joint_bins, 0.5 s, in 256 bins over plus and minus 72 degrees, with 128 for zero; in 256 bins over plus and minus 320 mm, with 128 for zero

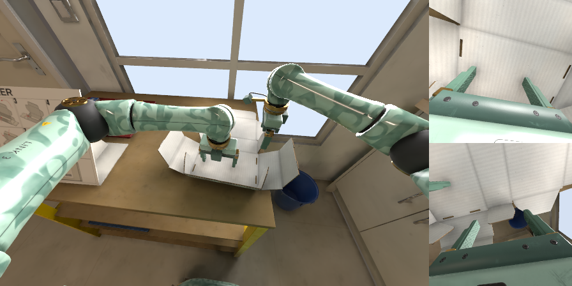R joints 96 24 -78 80 115 -115 7, 610 -129 881, 10 -1 -100, 99 -10 10, 97. L joints 98 17 -96 96 106 -96 103, 520 30 816, 13 -1 -99, -11 -99 0, 101. Torso joints 217. Base. Camera 199 9 1250, 68 8 -72, 11 -99 0

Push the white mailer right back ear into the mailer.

121 129 127 130 117 135 126 224 128 128 128 128 128 128 128 239 128 128 128 128
